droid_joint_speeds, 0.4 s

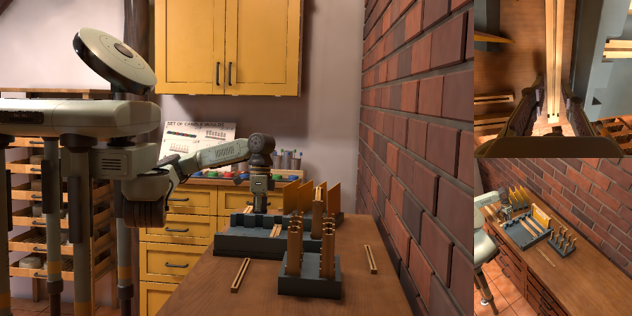R joints -101 97 67 120 64 103 154, 519 213 23, 0 -15 -99, 0 -99 15, 32. Torso joints 610. Base. Camera 707 -1307 411, -17 98 -12, 99 17 2

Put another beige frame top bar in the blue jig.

[0.00, 0.00, 0.00, 0.00, 0.00, 0.00, 0.00, 1.00, 0.000, 0.000, 0.000, 0.000]
